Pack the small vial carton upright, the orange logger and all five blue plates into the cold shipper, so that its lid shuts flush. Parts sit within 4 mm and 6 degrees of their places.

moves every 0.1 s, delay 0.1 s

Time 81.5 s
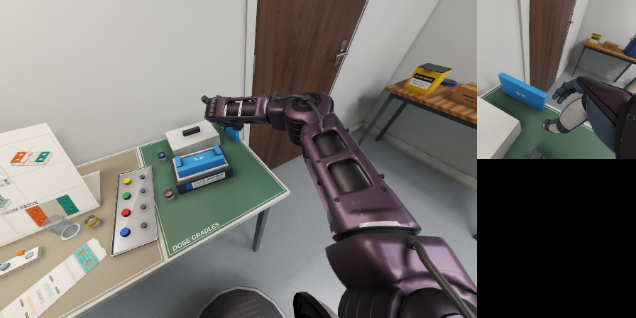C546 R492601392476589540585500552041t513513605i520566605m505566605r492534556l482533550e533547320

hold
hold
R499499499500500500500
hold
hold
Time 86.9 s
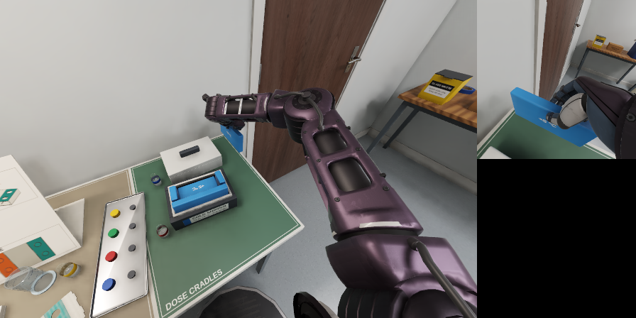C546 R492597390475588540584500554014t513526604i519553605m504552605r492533550l482533545e535545319

R489446477500483500500r500501498l500501498e522458490
R487449472500480500500
R486450471500479500500
R485454470500479500500
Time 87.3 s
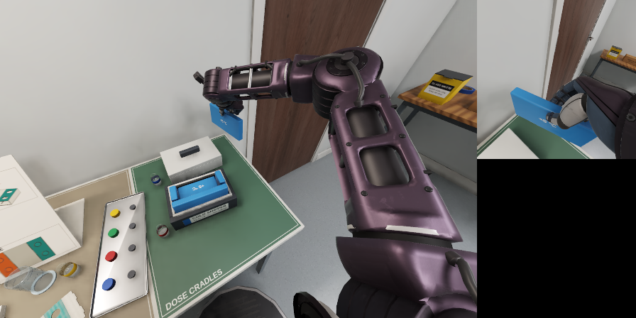C546 R488577381467588533570500571014t513526604i519553605m504552605r492534548l482534543e542528316

R485463471500479500500r499501499l500501499
R485477471500478500500e518487491
R485491471500478500500e517494494
R485504471500478500500e516501497
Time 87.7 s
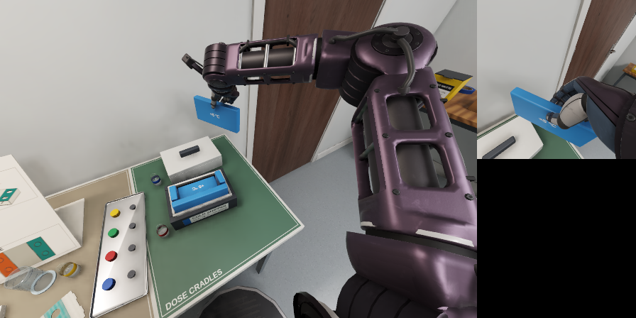C546 R482565370459588522547500589014t513526604i519553605m504552605r491535547l482535543e550520312

R485512472499479500500t501524490r500501499e515511502
R485517471499479500500e513514503
R485518472500479500500e512513502
R485518471500479501500e509510501
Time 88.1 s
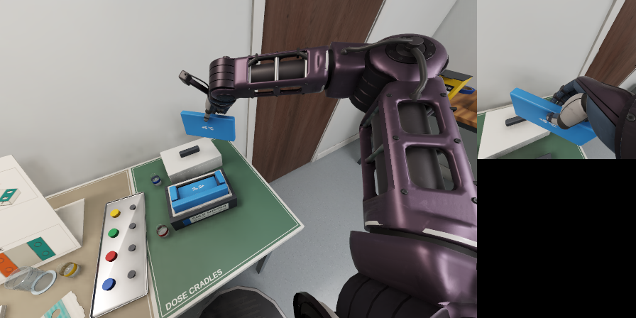C546 R476570359454588509519500598014t512526604i519553605m504552605r491536547l482535542e556523312

R485518471500479500500
R485518470500478500500
R485518471500478500500
R485517472500479500500
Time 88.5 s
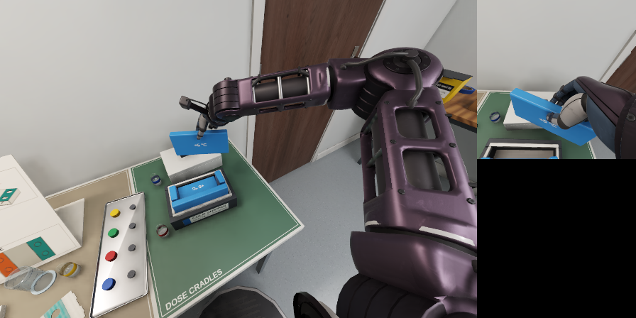C546 R470578347453588496490500600014t512526604i519553605m504552605r491536547l482535542e559527313

R485517473500480500500
R486515475500482500500
R490510481500486500500
R493506487499491500500
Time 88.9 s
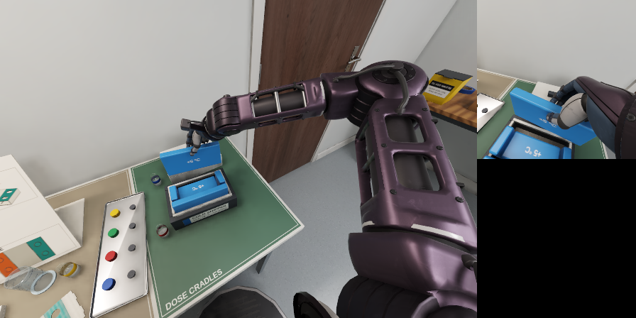C546 R465585337457588483463500593014t512526604i519553605m504552605r491536547l482535542e558532314

hold
R499500497
hold
hold
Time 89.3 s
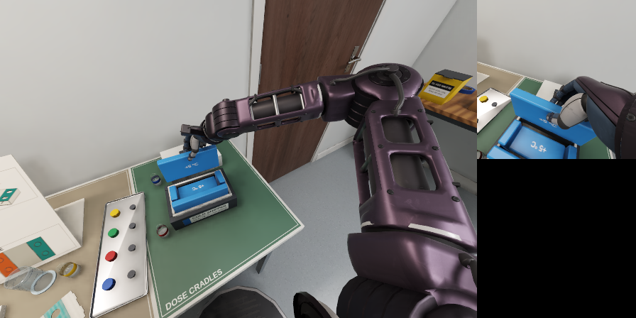C546 R464586335457588481460500592014t512526604i519553605m504552605r491536547l482535542e558533315

R499499499
hold
hold
hold
R499504500501499501500m500486493
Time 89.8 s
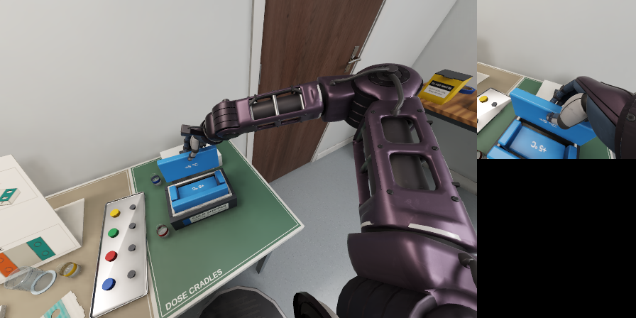C546 R464586335457588481460500592014t512526604i519553605m504552605r491536547l482535542e558533315

R499510501e501504501
R499515500502500498500
R498516498503500495500
R496517496504500493500
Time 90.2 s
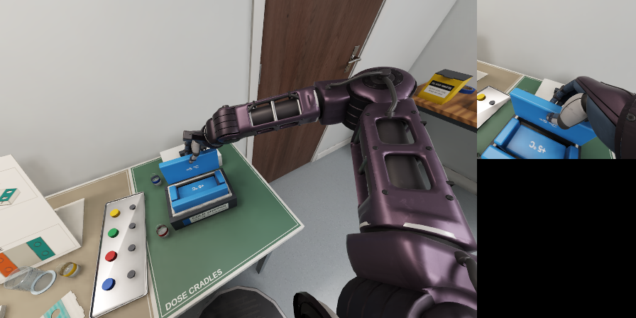C546 R464591336459590483459499591014t512526604i519553605m504552605r491536547l482535542e556535316

R496516496503500494500
R497515497502500496500
R499513498
R498509498
